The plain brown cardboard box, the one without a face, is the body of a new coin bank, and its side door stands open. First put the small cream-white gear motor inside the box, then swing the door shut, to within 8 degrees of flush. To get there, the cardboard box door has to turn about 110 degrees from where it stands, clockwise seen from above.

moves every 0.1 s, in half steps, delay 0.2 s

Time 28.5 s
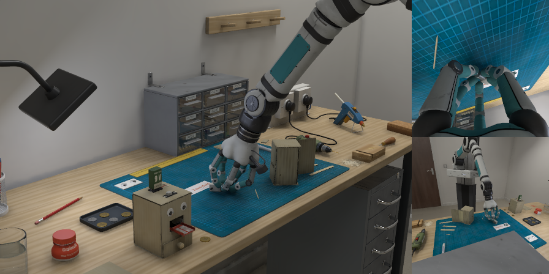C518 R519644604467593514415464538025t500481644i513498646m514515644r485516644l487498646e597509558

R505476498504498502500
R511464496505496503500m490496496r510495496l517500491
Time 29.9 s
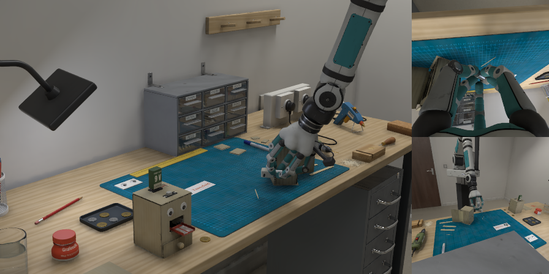C518 R559633600458587524411455507025t500481645i513497646m514515645r486515645l487497646e616483560

R602510524493500519500
R590514539490500524500
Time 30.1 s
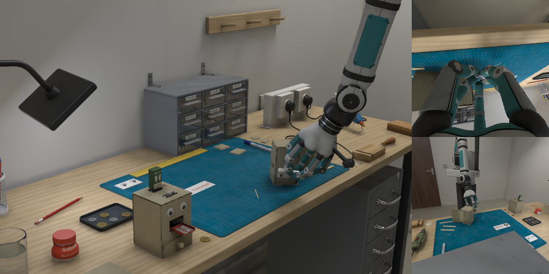C518 R567633601454586523413452506025t500481645i513497646m514515645r486515645l487497646e619483563

R573518555492498529500
R548520565495494531500i482497490m487499495r514499495
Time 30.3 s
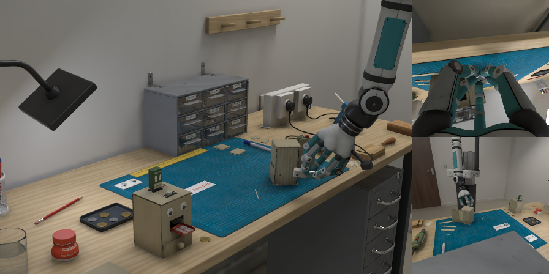C518 R578634604448583520416446507025t500481645i513497646m514515645r486515645l487496646e626483569

R524520568499492529500
R505516561501490525500
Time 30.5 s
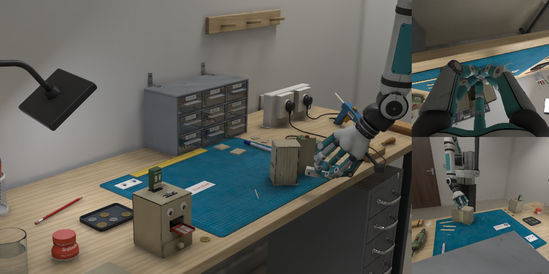C518 R587636611437576517424435508025t500481645i513496646m514515645r486515645l487496646e638491582

R495512551502490519500m486499496l518496489
R495508538503490513500
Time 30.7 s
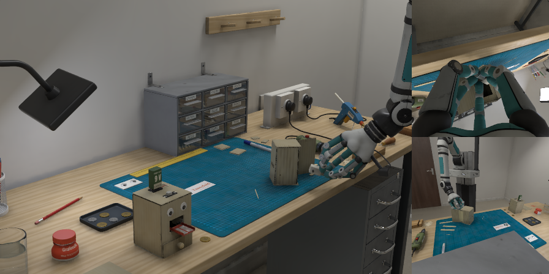C518 R588639619429569514431428505025t500481645i513496646m514515645r486515645l487496646e642498587

R496504525504494509500
R500502513504498506500
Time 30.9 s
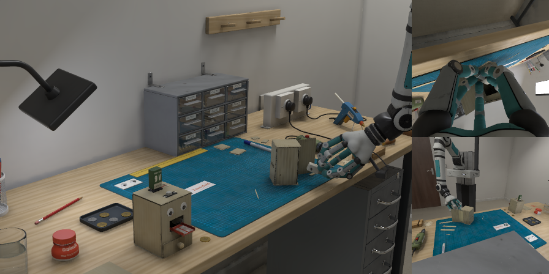C518 R587640624424564512435424502025t500481645i513496646m514515645r486515645l487496646e644502590

hold
hold
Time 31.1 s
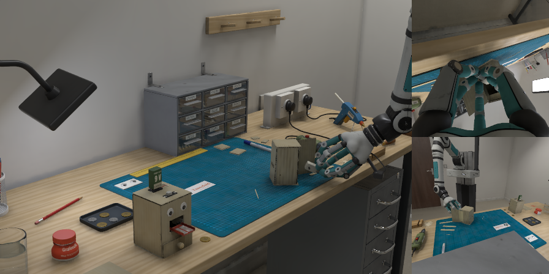C518 R587640626423562511437422500025t500480645i513496646m514515645r486515645l487496646e644503591

hold
hold
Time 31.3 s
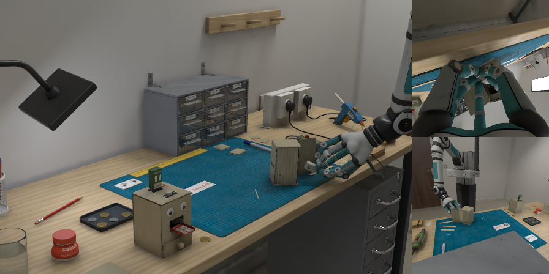C518 R587641626422561511438421500025t500480645i513496646m514515645r486515645l487496646e644504591

hold
R498498499
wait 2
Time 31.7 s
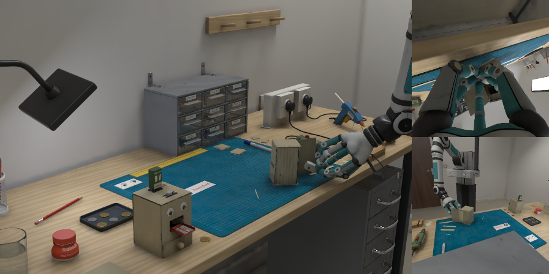C518 R587641626422561511438421500025t500480645i513496646m514515645r486515645l487496646e644504591

hold
R493498501
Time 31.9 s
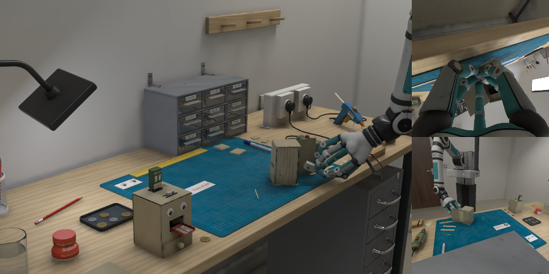C518 R586641626422561511438421500025t500480645i513496646m514515645r486515645l487496646e644504591

R483500503500498500500
R474500503
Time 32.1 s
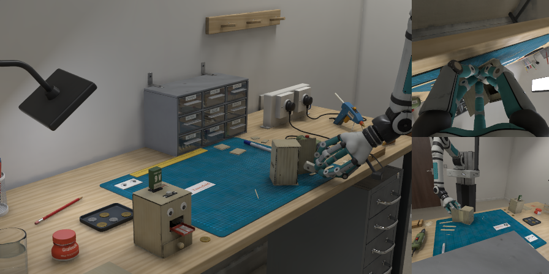C518 R586641627422561511438421500025t500480645i513496646m514515645r486515645l487496646e643505591

R470500503
R470500503
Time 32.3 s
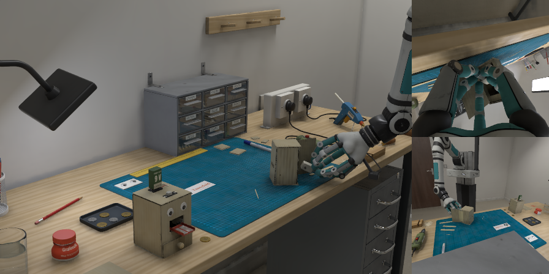C518 R583641627422562511438422499025t500480645i513496646m514515645r486515645l487496646e642505591

R474502503
R479502501
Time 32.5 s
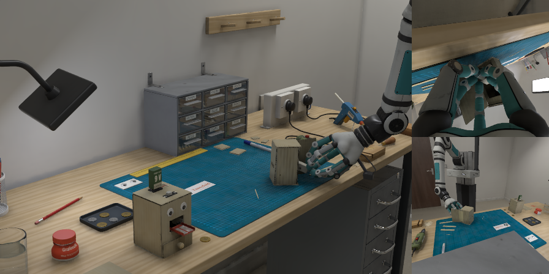C518 R579641628422562510438422499025t500480645i513496646m514515645r486515645l487496646e639506590

R484502501
R488504501
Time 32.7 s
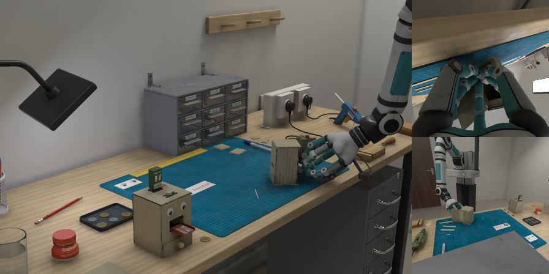C518 R577642628422562510438422499025t500480645i513496646m514515645r486515645l487496646e638507590

R493504501t500504498i486499492m494497497r506497497l514497493
R498502499t500501499i495499498m496500499r504500499l505499498
